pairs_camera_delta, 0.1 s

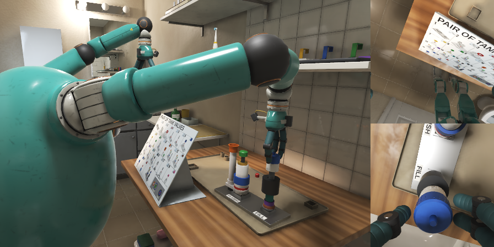R 279 102 744, -1 98 20, 65 -14 75, 46, tips 0 -32 146, 12 31 147, -12 31 146. L -186 -211 1099, -1 98 20, 76 14 -64, 126, tips 0 75 145, 12 -74 147, -12 -74 147. Base. Camera 463, 1 -98 -21

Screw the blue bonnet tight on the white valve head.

R: position x=+0 y=+0 z=+0 rotation rx=+0.0 ry=+0.5 rz=+0.2 grip=-2 thumb thumb_x=+0 thumb_y=+2 thumb_z=+0 index index_x=+0 index_y=-2 index_z=+0 middle middle_x=+0 middle_y=-2 middle_z=+0 | L: position x=+0 y=+0 z=+0
